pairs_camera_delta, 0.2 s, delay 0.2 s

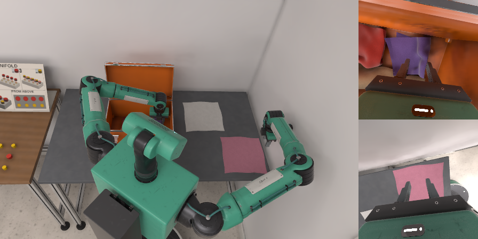R 486 121 1475, 6 63 78, 2 78 -63, 41. L -129 14 1634, -11 57 81, 99 4 11, 46. Base. Camera 1329, 8 -64 -77

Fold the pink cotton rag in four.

R: position x=+0 y=+0 z=+0 | L: position x=-7 y=-21 z=-23 rotation rx=-0.4 ry=+4.7 rz=-3.9 grip=-15 | base forward=+0 left=+0 turn_left=+0.0
